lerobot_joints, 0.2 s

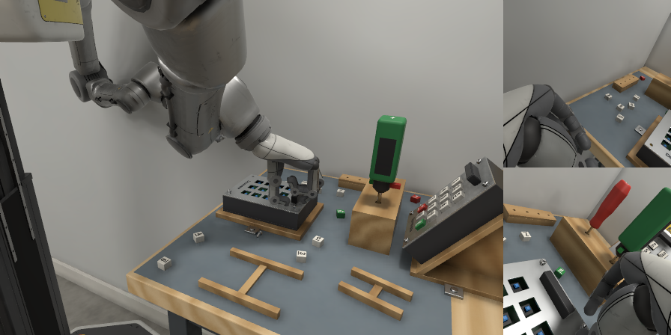R joints 55 56 -108 120 -1 -72 121, 530 -206 942, 10 -1 -99, 99 -12 10, 8, tips 17 33 122, 18 67 124, 7 47 76, -11 43 70. L joints -10 35 -53 130 -22 -53 109, 395 81 980, 21 -69 -69, -92 -38 9, 3, tips 17 -36 122, 18 -65 124, 7 -47 81, -11 -44 71. Torso joints 920. Base. Camera 361 -742 1230, 15 92 -36, 99 -16 1
{"right_j1.pos": 55.4, "right_j2.pos": 55.6, "right_j3.pos": -107.5, "right_j4.pos": 119.7, "right_j5.pos": -1.0, "right_j6.pos": -71.9, "right_j7.pos": 120.8, "right_grip.pos": 7, "right_thumb_x.pos": 16.9, "right_thumb_y.pos": 33.5, "right_thumb_z.pos": 122.1, "right_index_x.pos": 18.5, "right_index_y.pos": 67.4, "right_index_z.pos": 123.6, "right_middle_x.pos": 7.0, "right_middle_y.pos": 46.9, "right_middle_z.pos": 76.3, "right_ring_x.pos": -10.7, "right_ring_y.pos": 43.5, "right_ring_z.pos": 70.0, "left_j1.pos": -10.1, "left_j2.pos": 35.4, "left_j3.pos": -53.3, "left_j4.pos": 130.3, "left_j5.pos": -22.0, "left_j6.pos": -53.0, "left_j7.pos": 109.1, "left_grip.pos": 3, "left_thumb_x.pos": 17.4, "left_thumb_y.pos": -36.5, "left_thumb_z.pos": 122.0, "left_index_x.pos": 18.5, "left_index_y.pos": -64.7, "left_index_z.pos": 123.7, "left_middle_x.pos": 6.9, "left_middle_y.pos": -47.3, "left_middle_z.pos": 80.5, "left_ring_x.pos": -10.7, "left_ring_y.pos": -43.5, "left_ring_z.pos": 71.3, "t1.pos": 919.7, "forward.pos": 0.0, "left.pos": 0.0, "turn_left.pos": 0.0}

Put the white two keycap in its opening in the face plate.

{"right_j1.pos": 55.6, "right_j2.pos": 55.7, "right_j3.pos": -107.4, "right_j4.pos": 120.0, "right_j5.pos": -0.7, "right_j6.pos": -72.1, "right_j7.pos": 120.7, "right_grip.pos": 8, "right_thumb_x.pos": 16.8, "right_thumb_y.pos": 32.7, "right_thumb_z.pos": 121.9, "right_index_x.pos": 18.3, "right_index_y.pos": 68.1, "right_index_z.pos": 123.6, "right_middle_x.pos": 7.1, "right_middle_y.pos": 46.9, "right_middle_z.pos": 78.4, "right_ring_x.pos": -10.7, "right_ring_y.pos": 43.5, "right_ring_z.pos": 71.4, "left_j1.pos": -10.1, "left_j2.pos": 35.4, "left_j3.pos": -53.3, "left_j4.pos": 130.3, "left_j5.pos": -22.0, "left_j6.pos": -53.0, "left_j7.pos": 109.1, "left_grip.pos": 3, "left_thumb_x.pos": 17.1, "left_thumb_y.pos": -36.0, "left_thumb_z.pos": 121.8, "left_index_x.pos": 18.5, "left_index_y.pos": -64.6, "left_index_z.pos": 123.4, "left_middle_x.pos": 6.8, "left_middle_y.pos": -47.2, "left_middle_z.pos": 80.6, "left_ring_x.pos": -10.4, "left_ring_y.pos": -43.5, "left_ring_z.pos": 71.9, "t1.pos": 919.7, "forward.pos": 0.0, "left.pos": -0.1, "turn_left.pos": 0.0}
